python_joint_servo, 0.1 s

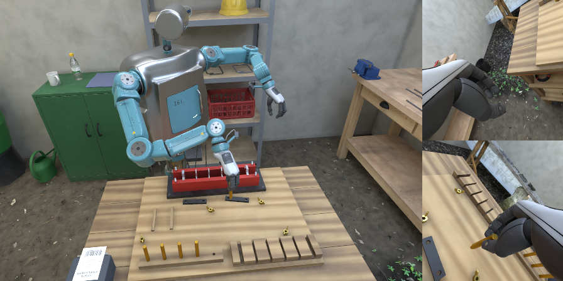R joints 57 27 -57 99 21 -100 75, 543 -175 1010, 0 0 -100, 89 -45 0, 4, tips 15 37 124, 21 58 125, 4 55 125. L joints 48 80 -51 131 52 -66 54, 421 331 1056, 0 0 -100, -100 0 0, 23, tips 15 -28 124, 22 -66 125, 5 -66 125. Torso joints 394. Base. Camera 1002 -763 1716, -57 60 -56, 74 67 -3
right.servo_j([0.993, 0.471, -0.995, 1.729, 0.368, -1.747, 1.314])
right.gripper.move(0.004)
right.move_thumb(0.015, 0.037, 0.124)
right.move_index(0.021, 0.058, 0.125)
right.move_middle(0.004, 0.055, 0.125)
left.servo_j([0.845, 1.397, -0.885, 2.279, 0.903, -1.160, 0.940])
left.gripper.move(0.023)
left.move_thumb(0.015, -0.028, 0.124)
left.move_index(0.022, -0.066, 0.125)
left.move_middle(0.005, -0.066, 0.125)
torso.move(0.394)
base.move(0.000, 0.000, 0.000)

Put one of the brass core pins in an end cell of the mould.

right.servo_j([1.007, 0.346, -1.041, 1.754, 0.322, -1.887, 1.420])
right.gripper.move(0.000)
right.move_thumb(0.016, 0.043, 0.122)
right.move_index(0.021, 0.054, 0.123)
right.move_middle(0.004, 0.054, 0.124)
left.servo_j([0.846, 1.400, -0.883, 2.281, 0.906, -1.160, 0.940])
left.gripper.move(0.024)
left.move_thumb(0.015, -0.028, 0.125)
left.move_middle(0.005, -0.067, 0.125)
